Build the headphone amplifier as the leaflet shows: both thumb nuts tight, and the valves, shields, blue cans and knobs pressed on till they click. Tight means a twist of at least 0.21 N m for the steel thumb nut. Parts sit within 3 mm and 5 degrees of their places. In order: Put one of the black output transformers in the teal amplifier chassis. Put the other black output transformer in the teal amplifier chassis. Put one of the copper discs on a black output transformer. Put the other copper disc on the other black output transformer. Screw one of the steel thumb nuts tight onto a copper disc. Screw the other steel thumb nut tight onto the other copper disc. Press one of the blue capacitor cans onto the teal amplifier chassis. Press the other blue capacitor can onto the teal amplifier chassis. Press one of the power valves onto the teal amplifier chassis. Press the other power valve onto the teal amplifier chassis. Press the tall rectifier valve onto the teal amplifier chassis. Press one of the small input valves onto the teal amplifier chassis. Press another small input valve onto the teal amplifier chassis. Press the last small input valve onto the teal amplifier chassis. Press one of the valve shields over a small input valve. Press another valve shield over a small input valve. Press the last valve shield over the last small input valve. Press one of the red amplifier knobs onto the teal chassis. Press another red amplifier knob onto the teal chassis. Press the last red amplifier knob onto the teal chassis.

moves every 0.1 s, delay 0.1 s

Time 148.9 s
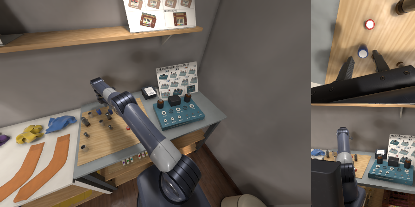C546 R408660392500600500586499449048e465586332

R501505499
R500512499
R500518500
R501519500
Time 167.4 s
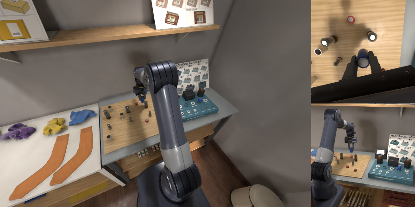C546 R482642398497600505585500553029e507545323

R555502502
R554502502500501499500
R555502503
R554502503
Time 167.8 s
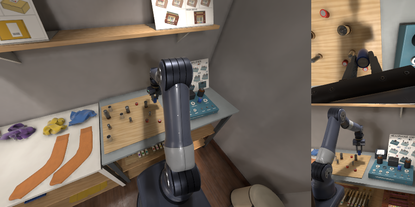C546 R503643399497600505586500552029e515544323

R554502503500501500500
R555502503
R555502504500501499500
R554502504500501499500
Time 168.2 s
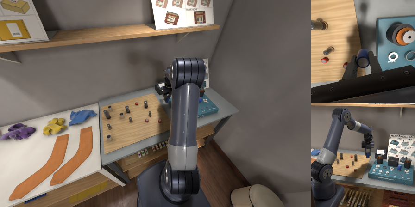C546 R529645401497600505586501551029e527544325

R554502504
R554502503500501500500
R554504503500502499500
R550508503
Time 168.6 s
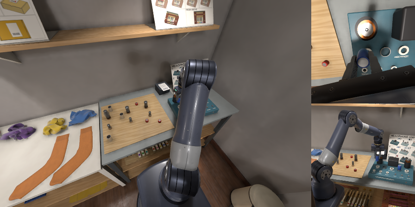C546 R550646402496600504587501549029e535546327

R544514503
R529517502501501500500
R512517500
R503510499
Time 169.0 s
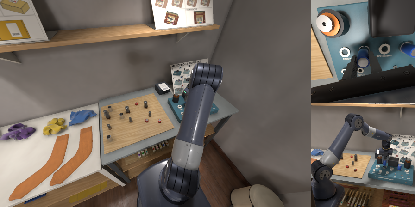C546 R566653403497600505588500548029e544552331

hold
hold
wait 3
R498500499
hold
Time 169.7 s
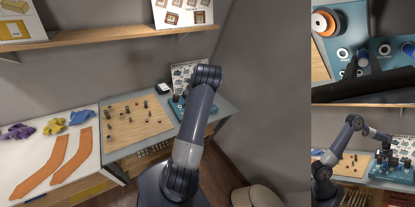C546 R566654403497600505588500548029e544553331

hold
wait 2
R500502499
R500504499
R500505499
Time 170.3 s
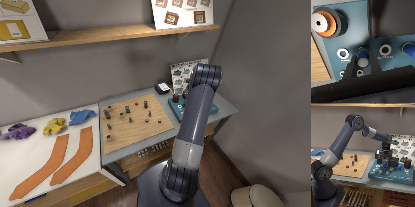C546 R566655403497600505588500548029e545553332

R500505499
R500505499
R500504499
R500504499
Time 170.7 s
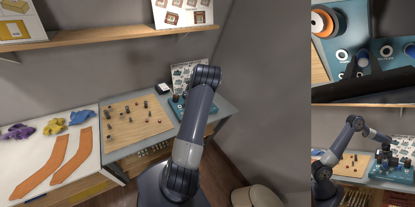C546 R566658403497600505588500548029e545554333

R500505499
R500505499
R500505499
R500508499
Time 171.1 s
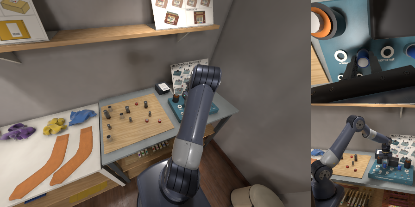C546 R566659403497600505588500548029e545554333

R500510500
R500512499
R500500500
hold
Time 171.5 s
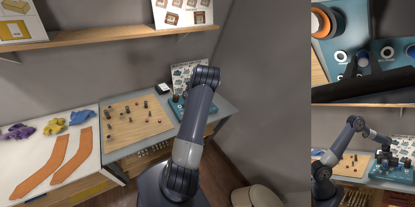C546 R566659404497600505588500548029e545555334

hold
hold
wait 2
R500500499500500500512
hold
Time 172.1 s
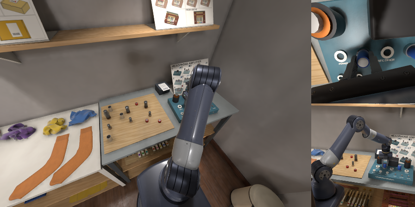C546 R566659404497600505588500548030e545555333

hold
hold
R499498499
R499490499
R499481499500500500509
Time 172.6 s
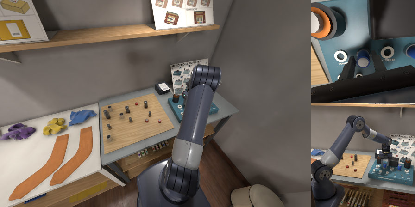C546 R566658403497600505588500548041e545554332

R490473498
R478471497
R464479496
R453492496499500499500
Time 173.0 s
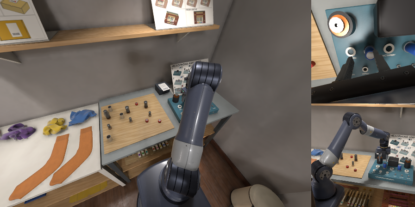C546 R557647403497600505588500548050e539548328

R448499496
R447500495499500500500
R447501495
R447501495
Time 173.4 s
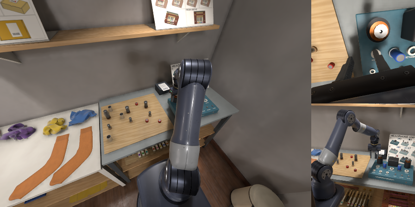C546 R534647401498600504588500548050e529546326

R447501495499500500500
R447501495
R448501495
R448501495499500500500
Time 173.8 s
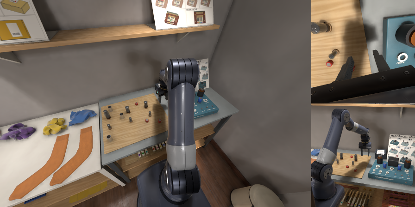C546 R513648399499600503588499548050e521545326

R448501495
R448501495
R447500495499500501500
R448501495
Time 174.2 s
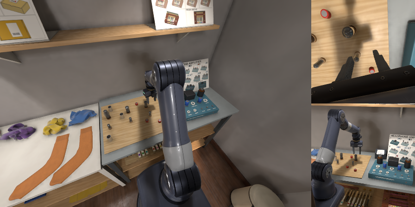C546 R487649397500600501588500548050e508547326

R448501495
R448500495500500500500
R448501495499500500500
R448501495
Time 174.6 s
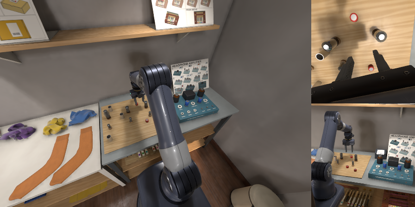C546 R464649396500600500588500548050e497552327

R450502495
R455503496500500500500
R468507497
R482511498
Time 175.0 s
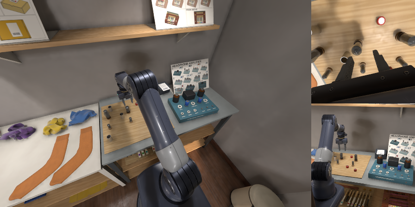C546 R445651394501600500588499548050e487559329

R494508499
hold
R501499499
hold
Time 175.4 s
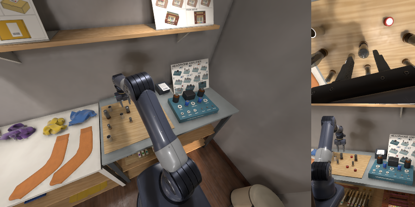C546 R443654394500600500588500548050e486560329

hold
hold
R502499500
R503499500
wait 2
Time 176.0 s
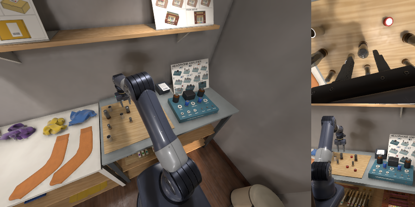C546 R444654394500600500588500548050e486560329

hold
R501506498
R501514498
R501521498
R501525499
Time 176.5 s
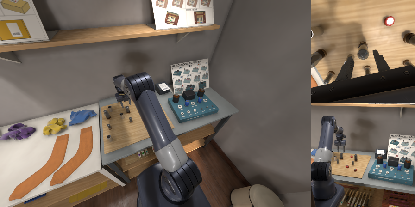C546 R443658394500600500588500548050e485562331

R502527499
R501526499
R501521499
R501515499
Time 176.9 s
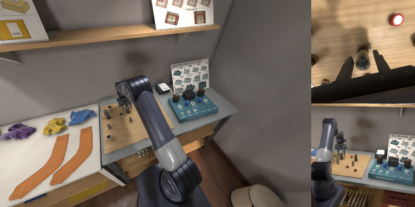C546 R444670394500600500588500548050e483567333

R501508499
hold
hold
R501499500500500500470
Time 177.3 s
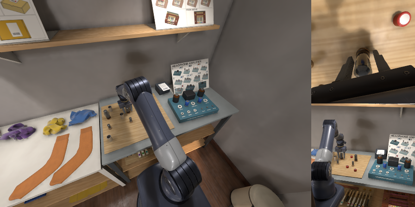C546 R444673393500600500588500548050e483568334

hold
hold
hold
hold
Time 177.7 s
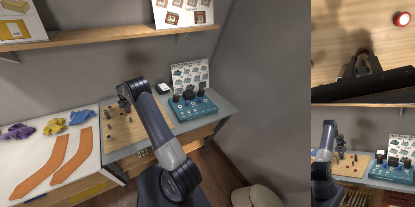C546 R444673394500600500588500548031e482568334

hold
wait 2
R501489499
R504478499
R516469500
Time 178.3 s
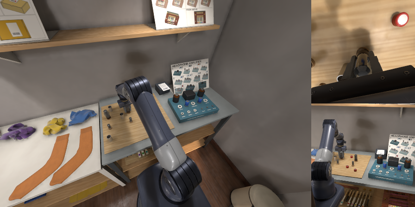C546 R444670393500600500588500548030e483567334

R530468501
R543472502
R550481501
R553487502
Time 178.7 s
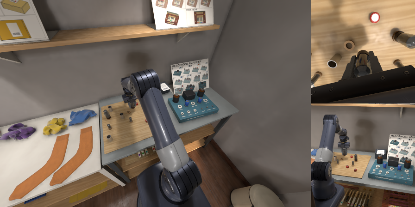C546 R458658394500600500588500548030e491558330

R554489502
R555490502
R555490501
R554490501
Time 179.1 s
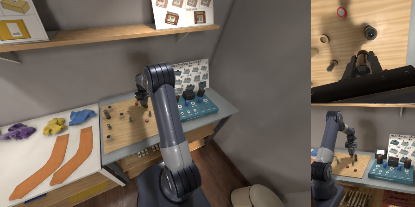C546 R481654395500600500588500548030e503550328

R554490502
R554490502
R554490502
R554490501
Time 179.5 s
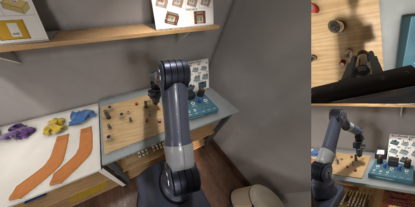C546 R508649396500600500588500548030e517545325

R554491502
R554490503
R554490503
R554490503
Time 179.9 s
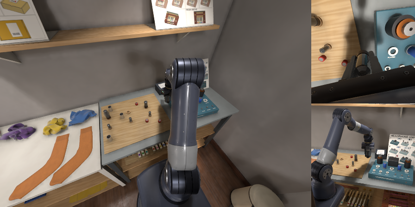C546 R528645397500600500588500548030e525544325

R553491504
R553491505
R553490506
R554490507
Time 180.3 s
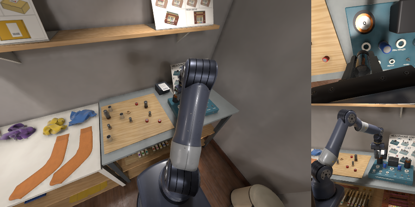C546 R554641400500600500588501548030e537546326

R553490508
R553491510
R553491511500499499500
R551491513
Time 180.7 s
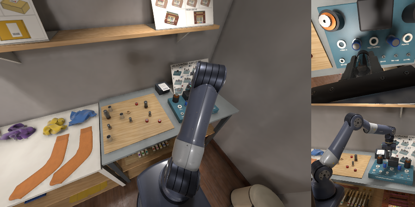C546 R578637404500600499588501548030e548552330

R550493515
R551499517
R548507517
R540518515
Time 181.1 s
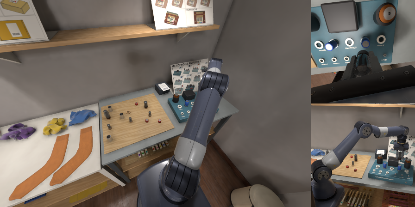C546 R600637412500600499587501549030e560568338

R532527513
R522534510
R513538508
R506532505
